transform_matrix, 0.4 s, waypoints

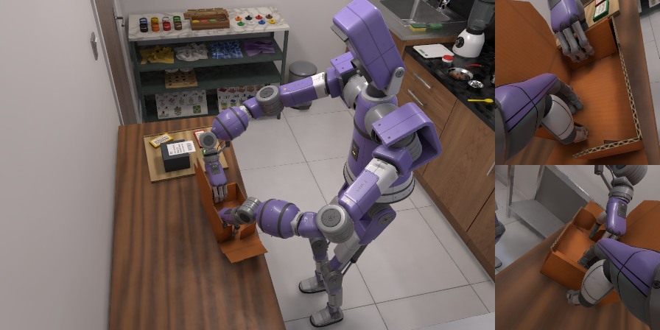R 526 -109 877, 0 0 -100, -13 99 0, 36, tips 16 25 123, 21 75 125, 4 77 125, -13 86 121. L 523 69 857, 5 4 -100, -60 80 0, 31, tips 15 -22 124, 23 -69 125, 6 -69 125, -10 -41 64. Base. Camera 668 978 2030, -17 -72 -67, -98 20 2
right matrix: -0.991 -0.133 -0.004 0.526 -0.133 0.991 0.002 -0.109 0.004 0.003 -1.000 0.877; gripper: 0.036; thumb: 0.016 0.025 0.123; index: 0.021 0.075 0.125; middle: 0.004 0.077 0.125; ring: -0.013 0.086 0.121
left matrix: -0.802 -0.596 0.050 0.523 -0.595 0.803 0.035 0.069 -0.061 -0.002 -0.998 0.857; gripper: 0.031; thumb: 0.015 -0.022 0.124; index: 0.023 -0.069 0.125; middle: 0.006 -0.069 0.125; ring: -0.010 -0.041 0.064
base: 0.000 0.000 0.000

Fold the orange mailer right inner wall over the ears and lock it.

right matrix: -0.991 -0.133 -0.004 0.527 -0.133 0.991 -0.001 -0.110 0.004 0.000 -1.000 0.872; gripper: 0.022; thumb: 0.016 0.033 0.122; index: 0.021 0.066 0.124; middle: 0.004 0.074 0.125; ring: -0.013 0.084 0.121
left matrix: -0.800 -0.598 0.048 0.522 -0.597 0.801 0.034 0.072 -0.059 -0.002 -0.998 0.849; thumb: 0.015 -0.024 0.124; index: 0.023 -0.070 0.125; ring: -0.010 -0.040 0.064
